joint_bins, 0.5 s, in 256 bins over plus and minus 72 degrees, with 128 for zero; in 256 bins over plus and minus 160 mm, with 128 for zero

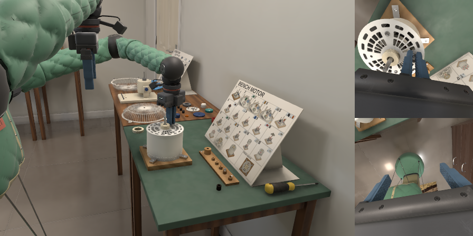R joints 127 54 -86 132 -51 100 -98, 454 -183 368, 0 0 -100, 0 -100 0, 110. L joints 105 35 -99 108 101 -86 -164, 723 60 138, 0 0 -100, 82 57 0, 8. Torso joints 515. Camera 511 -947 540, 21 91 -35, 98 -22 3

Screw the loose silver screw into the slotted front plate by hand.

128 128 128 128 128 128 128 255 128 128 128 129 127 128 126 53 128
